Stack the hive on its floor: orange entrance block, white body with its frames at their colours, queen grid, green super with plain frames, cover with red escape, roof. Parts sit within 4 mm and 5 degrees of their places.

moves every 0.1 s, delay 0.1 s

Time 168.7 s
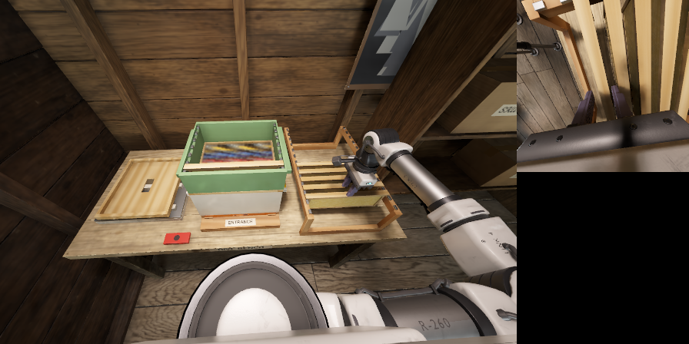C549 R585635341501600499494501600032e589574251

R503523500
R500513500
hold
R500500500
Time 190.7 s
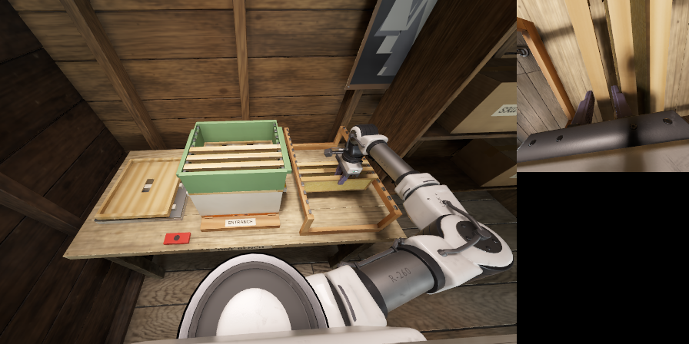C549 R586644362502600499494501600032e585577272

R500500500
hold
hold
hold
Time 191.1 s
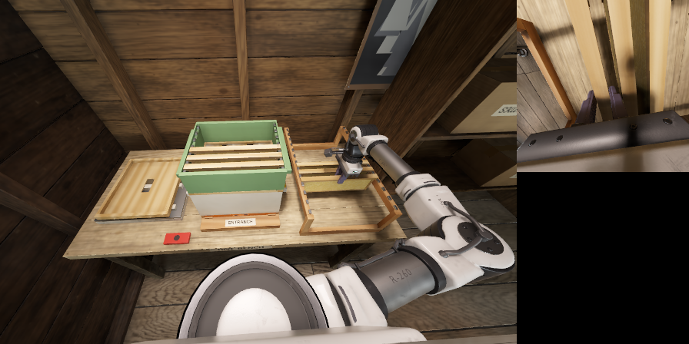C549 R586644362502600500494500600022e585577272

hold
hold
R500486500
R500471500
R500455500
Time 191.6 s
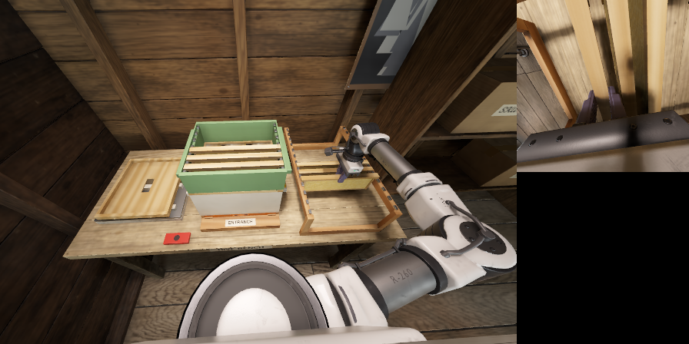C549 R586640362502600500494500600021e585577272

R500448499
R500443500
R500442500
R499442500
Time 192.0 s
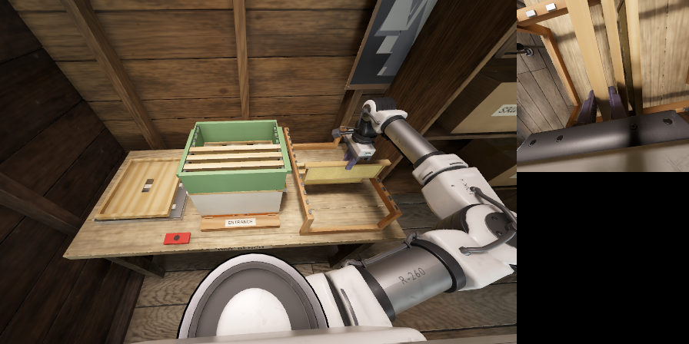C549 R586619362502600500495500600021e585566271

R497443500
R494444501
R489445502
R480448503
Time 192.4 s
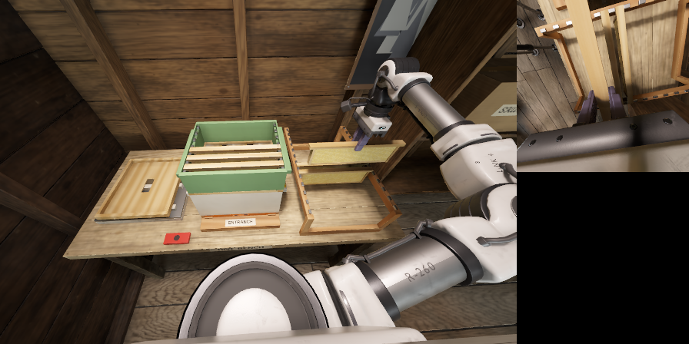C549 R584595363502600501495500600021e582554273

R472452504
R463459506
R456467507
R450478507
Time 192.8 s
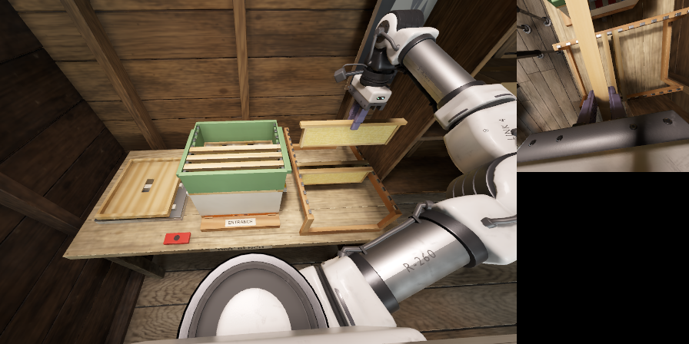C549 R571576365502600501495499600021e577544277

R447486508
R445494508
R444499509
R444504508
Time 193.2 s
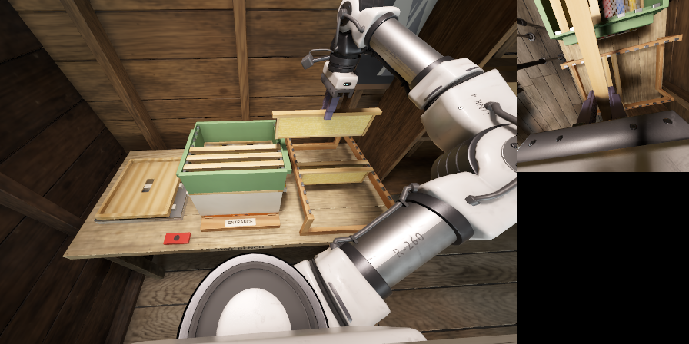C549 R549572368502600501495499600021e572539283

R444506508
R444506508
R444506509
R444506508500501500500
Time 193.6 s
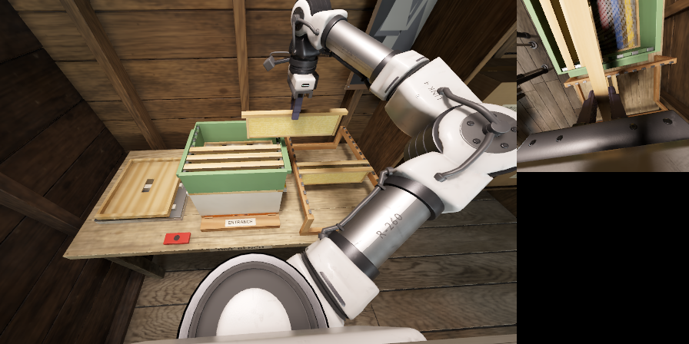C549 R526574372502600501495499600021e566538292

R444506508
R444506508
R444506509
R445506508
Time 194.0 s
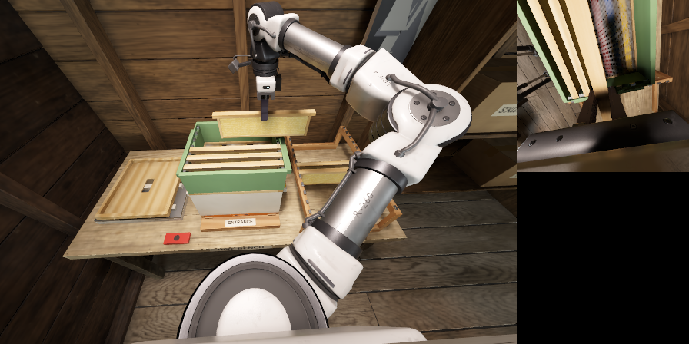C549 R502577376502600501496499600021e557537303

R447505508
R456504506
R467503505
R483502503
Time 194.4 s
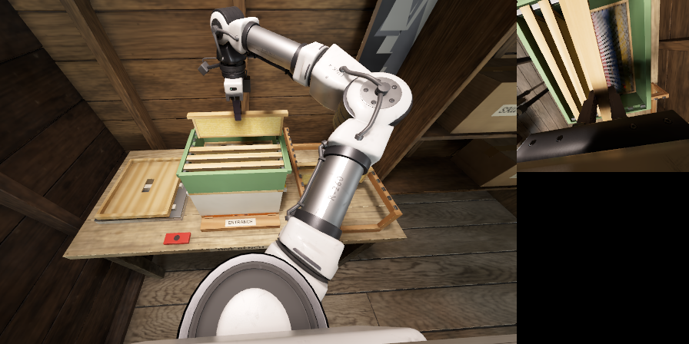C549 R482579379502600501496499600021e545537314

R494501501
hold
hold
R501511500
R500525500
